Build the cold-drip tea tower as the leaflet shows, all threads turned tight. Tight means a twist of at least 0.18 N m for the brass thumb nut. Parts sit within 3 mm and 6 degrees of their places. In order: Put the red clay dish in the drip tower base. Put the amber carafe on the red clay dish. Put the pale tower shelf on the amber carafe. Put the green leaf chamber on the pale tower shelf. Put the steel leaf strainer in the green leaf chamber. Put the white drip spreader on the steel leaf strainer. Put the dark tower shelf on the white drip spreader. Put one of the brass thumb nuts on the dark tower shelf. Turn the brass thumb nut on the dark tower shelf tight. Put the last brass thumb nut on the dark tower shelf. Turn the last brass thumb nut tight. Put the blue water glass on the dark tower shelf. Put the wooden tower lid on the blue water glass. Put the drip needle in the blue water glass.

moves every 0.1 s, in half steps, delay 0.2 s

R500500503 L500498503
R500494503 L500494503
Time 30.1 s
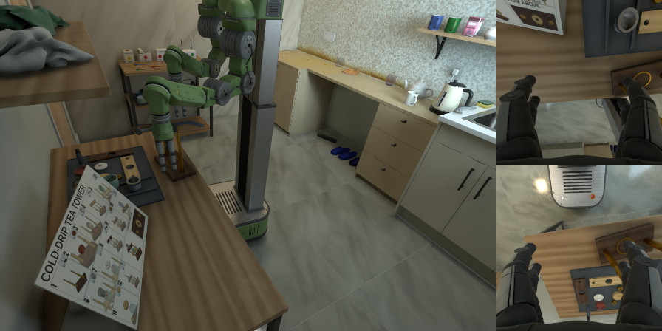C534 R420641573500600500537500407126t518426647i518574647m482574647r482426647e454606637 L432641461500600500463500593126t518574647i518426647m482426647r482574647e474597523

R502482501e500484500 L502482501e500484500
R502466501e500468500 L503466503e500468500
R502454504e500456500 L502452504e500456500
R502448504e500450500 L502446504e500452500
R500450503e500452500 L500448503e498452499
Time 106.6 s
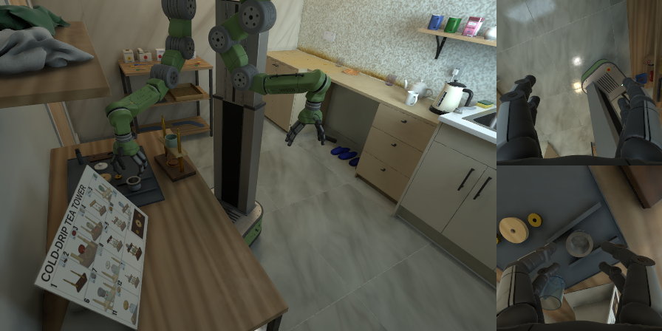C534 R388675480500600500600500491065t519460647i518541646m482540646r482459646e414594549 L569638502500600500401500484126t518574647i518426647m482426647r482574647e502585537

R501526502e500516500 Le500498500
R501522502
R501514502
hold
hold
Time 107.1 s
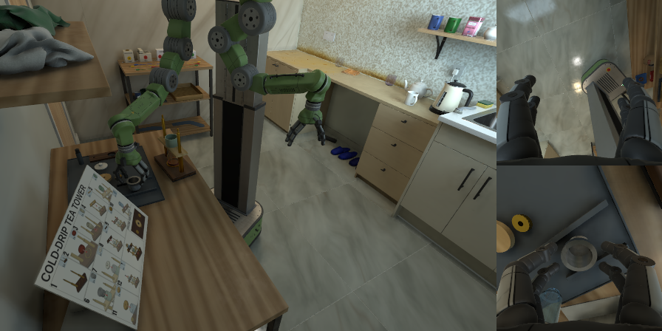C534 R388684480500600500600500491065t519460647i518541646m482540646r482459646e413597548 L569638502500600500401500484126t518574647i518426647m482426647r482574647e502585537

hold
Rt500505500i500495500m500495500r500505500
Rt500511500i500489500m500489500r500511500
Rt500512500i500488500m500488500r500512500
Rt500512500i500488500m500488500r500512500
Rt500502500i500498500m500498500r500502500
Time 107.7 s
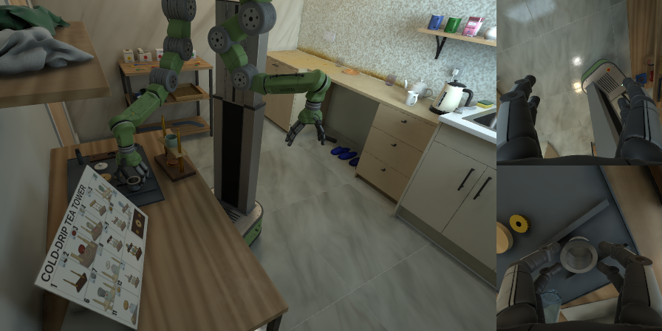C534 R388685480500600500600500491048t519469647i518533646m482532646r482467647e413597548 L569638502500600500401500484126t518574647i518426647m482426647r482574647e502585537

Rt500505499i500493499m500493499r500506499
Rt500509497i500486497m500487497r500512497
Rt500512496i500483495m500484495r500516495
R499490502m500485496r500515496
R499470502i500485496
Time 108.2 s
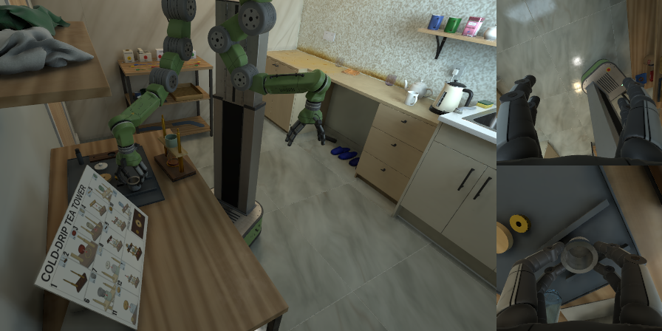C534 R388685480500600500600500491041t519472647i518529646m482529646r482471646e413597548 L569638502500600500401500484126t518574647i518426647m482426647r482574647e502585537

R504446507
R511426516
R518412526500498500500
R525406537
R532410547
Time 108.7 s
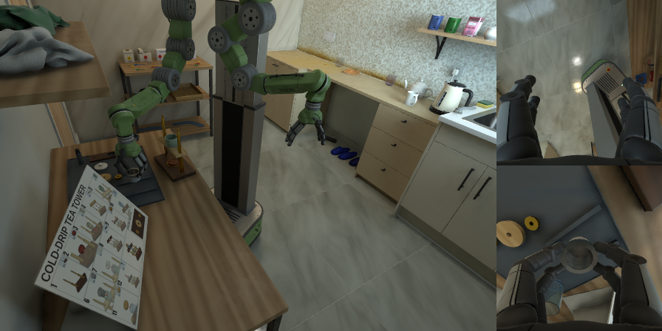C534 R390669482500600499600500492041t519472646i518529646m482528646r482472646e416597555 L569638502500600500401500484126t518574647i518426647m482426647r482574647e502585537

R536414554502498499500
R542420559
R545424562502498499500
R546430566501498498500
R549436569501496498500
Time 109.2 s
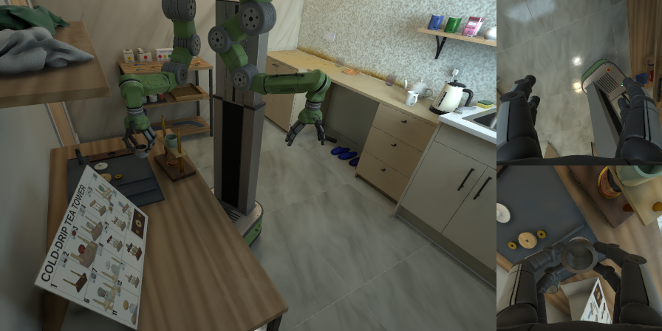C534 R400647497499600499600500493041t519472646i518529646m482528646r482472646e423594570 L569638502500600500401500484126t518574647i518426647m482426647r482574647e502585537

R552442573
R557448575
R554456574502498499500
R550468567
R540480555
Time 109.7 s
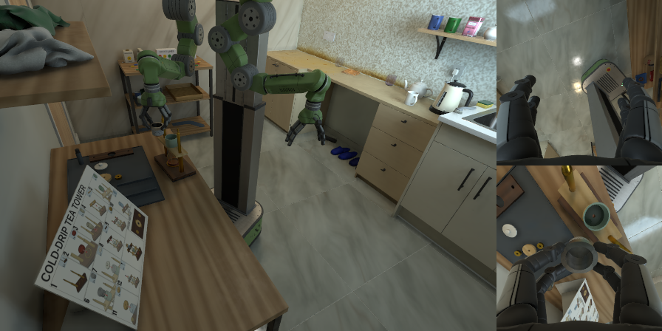C534 R414632515500600498600500496041t519472646i518529646m482528646r482472646e428589589 L569638502500600500401500484126t518574647i518426647m482426647r482574647e502585537

R530490541
R519496524
R509500510
hold
R501500502502500499500
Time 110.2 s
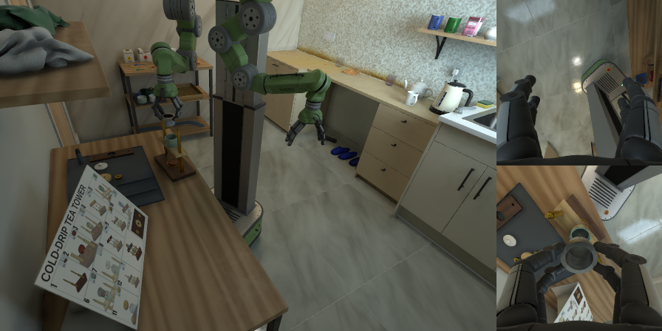C534 R421628525500600499600500496041t519472646i518529646m482528646r482472646e429587599 L569638502500600500401500484126t518574647i518426647m482426647r482574647e502585537

hold
hold
R500518500
R501536498
R501548498
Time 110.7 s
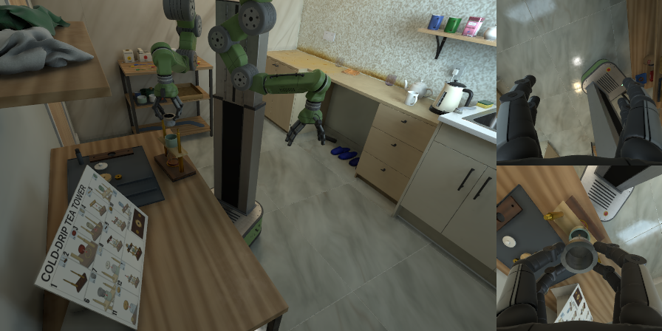C534 R421630525500600500600500496041t519472646i518529646m482528646r482472646e429588598 L569638502500600500401500484126t518574647i518426647m482426647r482574647e502585537

R500552500
R500542500
R500528500
R501514502
hold
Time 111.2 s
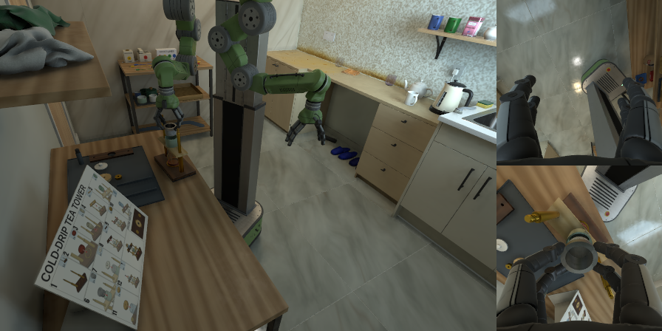C534 R421642524500600500600500496041t519472646i518529646m482528646r482472646e429594599 L569638502500600500401500484126t518574647i518426647m482426647r482574647e502585537

hold
R500500500
R498504501
R498508501
R500510500
R500510500
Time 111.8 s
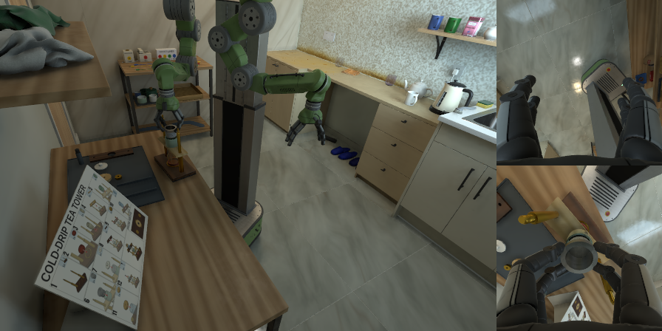C534 R421643524500600500600500496041t519472646i518529646m482528646r482472646e429595599 L569638502500600500401500484126t518574647i518426647m482426647r482574647e502585537

R501510502
R501510502t499510497i501485496m501485496r501514496
R500510500
R498510501i501485496m501485496r501514496
R499510502i501485496m501485496r501514497
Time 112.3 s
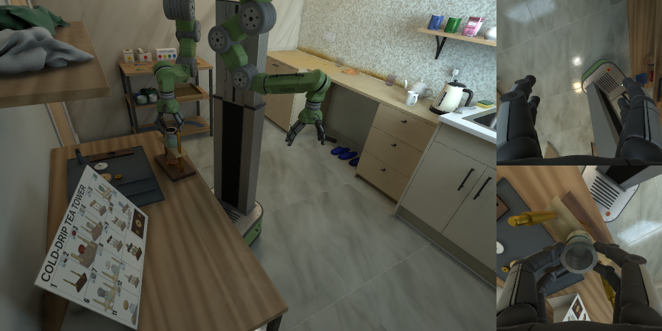C534 R421646524500600500600500496041t519472646i518529646m482528646r482471646e429596600 L569638502500600500401500484126t518574647i518426647m482426647r482574647e502585537

R501510502
R500510500i501485496m501485496r501514497
R500510500i501485496m501485496r501514496
R500510500
R500508500
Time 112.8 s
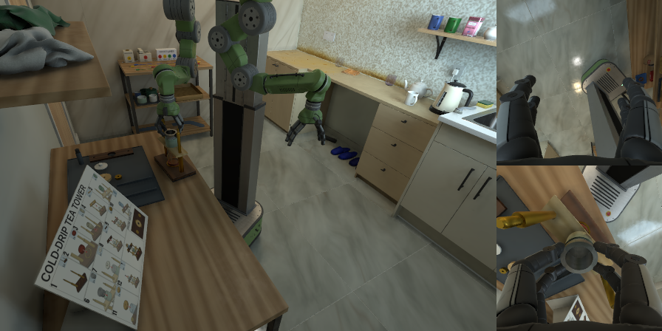C534 R421649524500600500600500496041t519471646i518529646m482528646r482471646e429597600 L569638502500600500401500484126t518574647i518426647m482426647r482574647e502585537

R501508502i501485496m501485496r501514497
R499510502i501485496m501485496r501514497
R498510501i501485496m501485496r501514497
R500508500i501485496m501485496r501514496
R501506502i501485496m501485496r501514496
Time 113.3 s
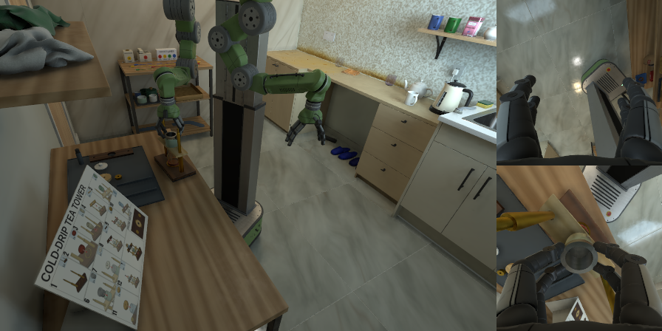C534 R421652524500600500600500496041t519471646i518529646m482528646r482471646e429598600 L569638502500600500401500484126t518574647i518426647m482426647r482574647e502585537

R500500500i501486496m501486496r501514496
R499500502i501486496m501486496r501514497
Ri501486496m501485496r501514497
R501500502i501486496m501485496r501514497
Ri501486496m501485496r501514496
Ri501486496m501486496r501514496
Rt499509498i501488497m501488497r501512497
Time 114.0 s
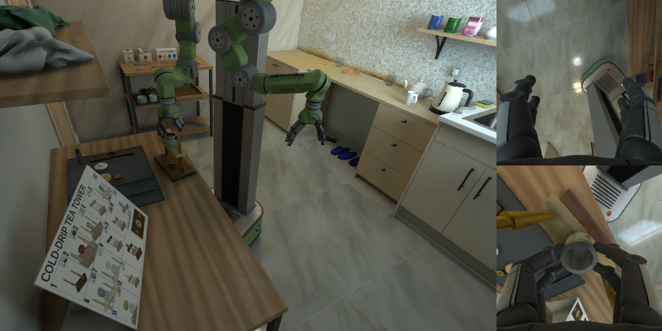C534 R421652524500600500600500496041t519471646i518529646m482528646r482471646e429598600 L569638502500600500401500484126t518574647i518426647m482426647r482574647e502585537

Rt500504499i500495499m500495499r500505499
Rt500499500i500501500m500501500r500499500
Rt500499500r500499500
Rt500498500i500501500m500501500r500498500
Rt500498500i500502500m500502500r500498500
Rt500496500i500504500m500505500r500495500
Rt500490500i500511500m500511500r500489500
Ri500509500m500509500r500491500
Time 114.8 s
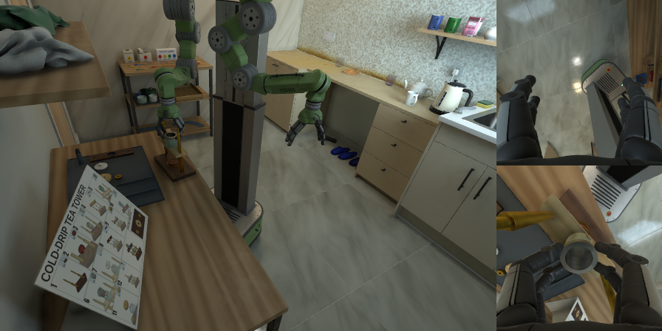C534 R421652524500600500600500496047t519468646i518532646m482531646r482468646e429598600 L569638502500600500401500484126t518574647i518426647m482426647r482574647e502585537

hold
hold
Ri500501501m500501501
hold
R501484502
R501464502
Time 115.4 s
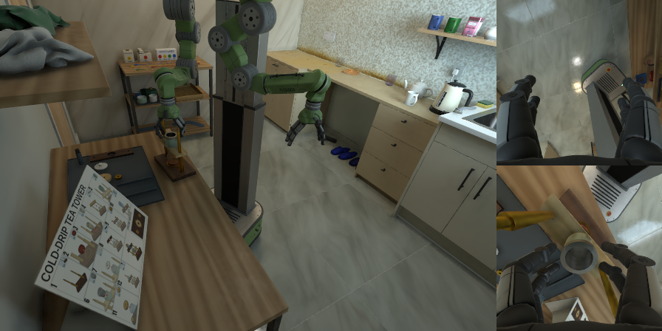C534 R421652524500600500600500496066t519459646i518541647m482541647r482459646e429598600 L569638502500600500401500484126t518574647i518426647m482426647r482574647e502585537

R498442501
R498424501
R500424500502500499500
R498434499
R487442489
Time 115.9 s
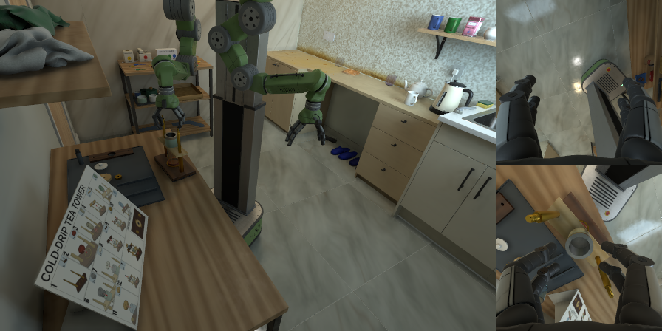C534 R421636524500600500600500496066t519459646i518541647m482541647r482459646e429592599 L569638502500600500401500484126t518574647i518426647m482426647r482574647e502585537

R473446478
R454454463
R436464450500498500500
R422482445
R416502447
